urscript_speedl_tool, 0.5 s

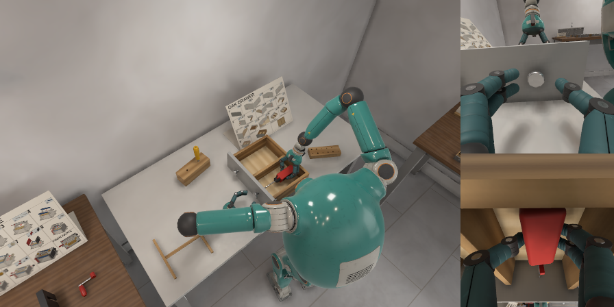R 276 1335 867, -32 92 -24, 63 2 -77, 35, tips 0 -22 142, 12 30 147, -12 30 148. L 73 1322 703, 80 0 60, 59 12 -80, 50, tips 0 34 145, 12 -33 147, -12 -33 147. Base. Camera 1403, -1 80 60, 100 2 0

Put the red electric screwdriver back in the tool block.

speedl(in_tool([0.000, 0.000, 0.000, 0.00, 0.00, 0.00]), a=5) # right
rq_move(216) # right
set_thumb([0.000, 0.000, 0.000]) # right
set_index([0.000, 0.000, 0.000]) # right
set_middle([0.000, 0.000, 0.000]) # right
speedl(in_tool([0.109, -0.027, 0.023, -0.34, 0.24, 1.06]), a=5) # left
rq_move(154) # left
set_thumb([0.000, 0.000, 0.000]) # left
set_index([0.000, 0.000, 0.000]) # left
set_middle([0.000, 0.000, 0.000]) # left
set_base([0.000, 0.000, 0.000])
